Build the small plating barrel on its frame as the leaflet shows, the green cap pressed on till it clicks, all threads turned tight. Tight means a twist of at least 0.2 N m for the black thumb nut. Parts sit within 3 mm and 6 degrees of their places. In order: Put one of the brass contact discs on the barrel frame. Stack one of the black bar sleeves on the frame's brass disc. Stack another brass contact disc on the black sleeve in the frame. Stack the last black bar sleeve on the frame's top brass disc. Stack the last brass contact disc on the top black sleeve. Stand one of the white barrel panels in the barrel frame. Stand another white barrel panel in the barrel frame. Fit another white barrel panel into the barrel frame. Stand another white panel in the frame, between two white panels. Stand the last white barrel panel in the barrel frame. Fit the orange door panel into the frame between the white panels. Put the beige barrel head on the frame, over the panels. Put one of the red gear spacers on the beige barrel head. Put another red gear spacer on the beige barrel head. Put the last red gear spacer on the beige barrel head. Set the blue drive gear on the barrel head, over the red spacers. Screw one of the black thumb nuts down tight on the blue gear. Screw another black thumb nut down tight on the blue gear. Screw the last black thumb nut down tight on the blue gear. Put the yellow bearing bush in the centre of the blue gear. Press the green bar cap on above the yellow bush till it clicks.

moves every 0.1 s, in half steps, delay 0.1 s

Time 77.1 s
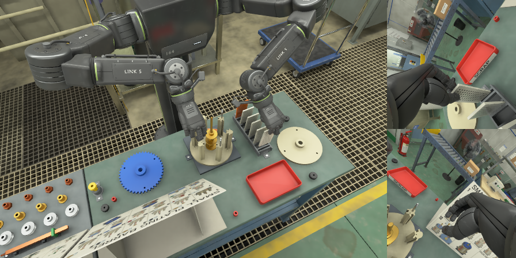C556 R495647345500600500543500410016t512525605i520554605m505554606r492533556l482533550e411587358 L559666360529595511462500593002t513469605i520455606m506454606r492465551l482467546e586592429

L497444502500536500500t501493498m499503498e517468538
L497456502500544500500
L495460504500548500500
L494462505500550500500
L492460503500550500500
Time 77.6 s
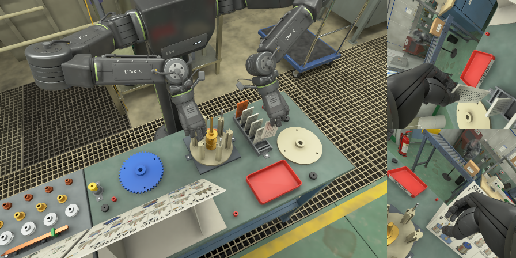C556 R496647345500600500543500410016t512525605i520554605m505554606r492533556l482533550e411587358 L559656360531595504488500599001t513469605i520455606m505454605r492465551l482467546e590588437

L490462503500550500500
L487462503500550503500e514488535
L487462503498552501500e510484533
L484464502498552501500e509488528
L481466502500552500500
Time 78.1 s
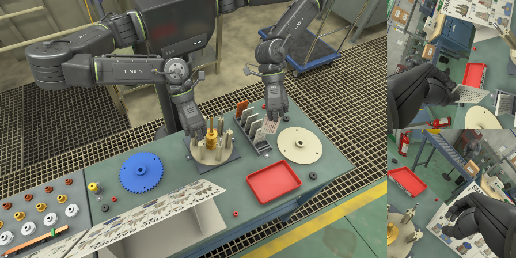C556 R496647345500600500543500410016t512525605i520554605m505554606r492533556l482533550e411587358 L557649360530595493522500597001t513469605i520455606m505454605r492465551l482467546e593585445

L477468503500550500500
L474470502500550500500
L471472502500552500500
L470476500498552501500
L469478499498552501500
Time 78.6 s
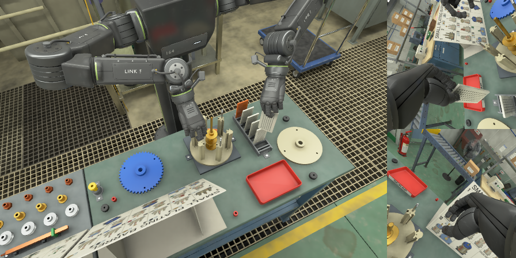C556 R496647345500600500543500410016t512525605i520554605m505554606r492533556l482533550e411587358 L552643360526595483555500584001t513469605i520455606m505454605r492465551l482467546e594584448

L466482498500552503500
L464484500500552500500
L463490501500552500500
L463492501500552500500
L462496499500552500500e496528472
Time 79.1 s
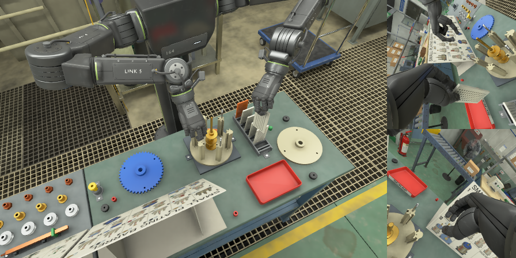C556 R496647345500600500543500410016t512525605i520554605m505554606r492533556l482533550e411587358 L546640359520595476578500563001t513469605i520455606m505454605r492465551l482467546e594587446

L463496498500552500500e494526469
L462500499500552500500e492528466
L462500499498552501500e490530465
L462502499500550503500
L463504498498552501500
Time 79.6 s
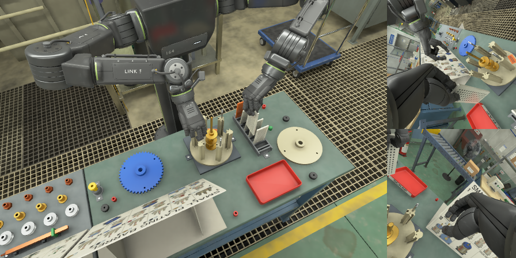C556 R496647345500600500543500410016t512525605i520554605m505554606r492533556l482533550e411587358 L539640358510595471595499532001t513469605i520455606m505454605r492465551l482467546e593592441

L463506498500552500500
L463508498500552500500
L463508498500550500500
L464510500500550500500e473522455
L464510500500550500500e470520455
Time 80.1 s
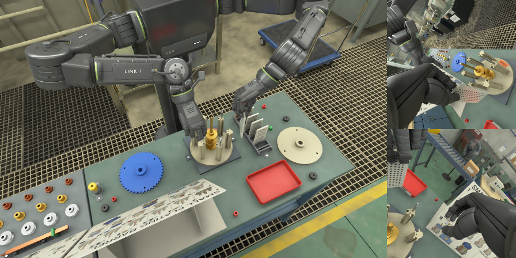C556 R496647345500600500543500410016t512525605i520554605m505554606r492533556l482533550e411587358 L531641358499595469600500497001t513469605i520455606m505454605r492465551l482467546e590598433

L464510500500552500500e465518451
L465512497500552500500e462520451
L466512498500550500500e461518452
L468514497500548500500e459518453
L472514499500544500500e460508458
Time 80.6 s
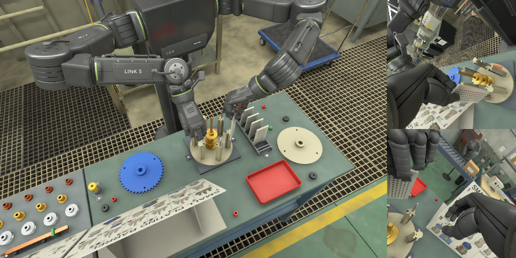C556 R495647345500600500543500410016t512525605i520554605m505554606r492533556l482533550e411587358 L524643357489595471593500463001t513469605i520455606m505454605r492465551l482467546e583602424

L476512498500538500500e463498465
L480508500500530500500e469494473
Le479494483
hold
hold
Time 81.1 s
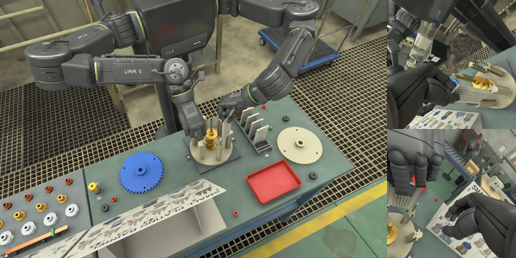C556 R495647345500600500543500410016t512525605i520554605m505554606r492533556l482533550e411587358 L519646356482595475581500441001t513469605i520455606m505454605r492465551l482467546e577602417

L500500503
hold
hold
L501502502504498499500i499505498m500502499
L500506500508496501500
L500510500508496501500
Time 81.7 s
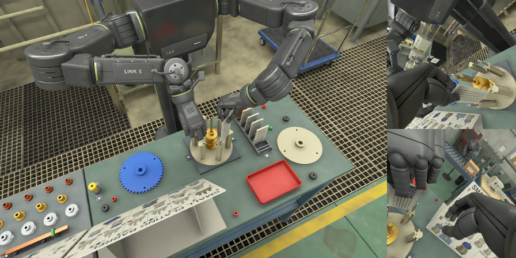C556 R495647345500600500543500410016t512525605i520554605m505554606r492533556l482533550e411587358 L519646356482596476581501441001t513469605i520455606m505454605r492465551l482467546e576602416

L500512503
L500512503
L501514504
L500514503
L500512503
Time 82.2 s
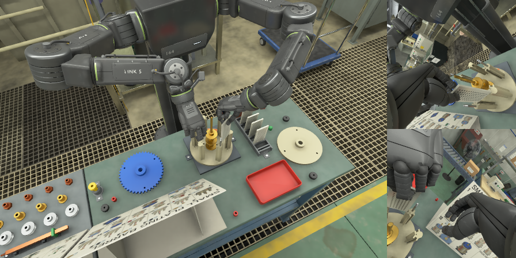C556 R495647345500600500543500410016t512525605i520554605m505554606r492533556l482533550e411587358 L519648356482596479582503442001t513469605i520455606m505454605r492465551l482467546e576604416

hold
hold
L502504503
hold
hold
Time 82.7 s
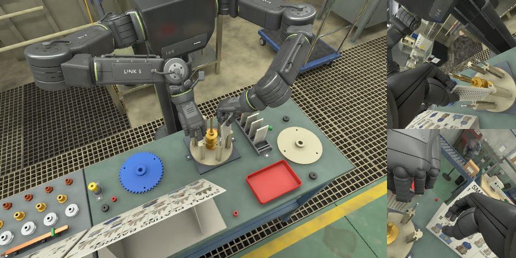C556 R495647345500600500543500410016t512525605i520554605m505554606r492533556l482533550e411587358 L519650356482596479582503442001t512468605i520456606m505454605r492465551l482467546e576604416

Lt503493498
L501500502
L501492502
L500482503
L501474504
L501470504
L500476503
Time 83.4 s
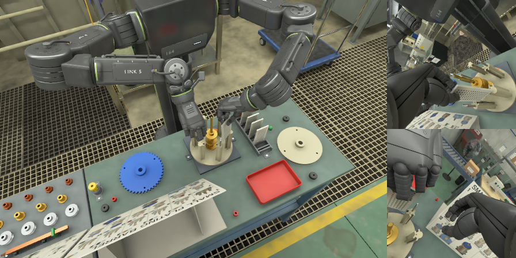C556 R495647345500600500543500410016t512525605i520554605m505554606r492533556l482533550e411587358 L519648356482596479582503442002t513469605i520456606m505454605r492465551l482467546e576604416

hold
hold
hold
hold
L501498504495496504500
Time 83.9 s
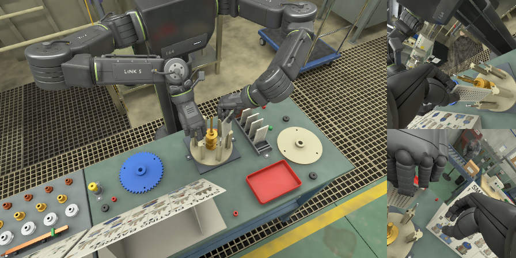C556 R495647345500600500543500410016t512525605i520554605m505554606r492533556l482533550e411587358 L519645356482596479582503442002t513469605i520456606m505454605r492465551l482467546e576603416

L502500506492492506500
L503500508489490511500e527502525
L503502508489490511500e526506523
L502504506490492510500
L501506504
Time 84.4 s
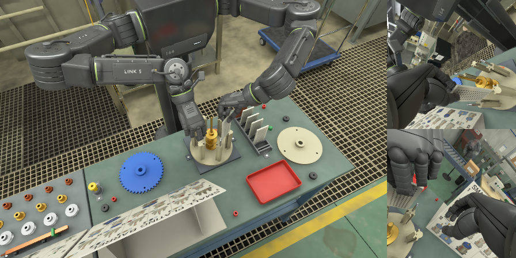C556 R495647345500600500543500410016t512525605i520554605m505554606r492533556l482533550e411587358 L519646356478593472585504447002t513469605i520456606m505454605r492465551l482467546e580603420

L500512503
L500516503
L500518503
L500516503
L500514503
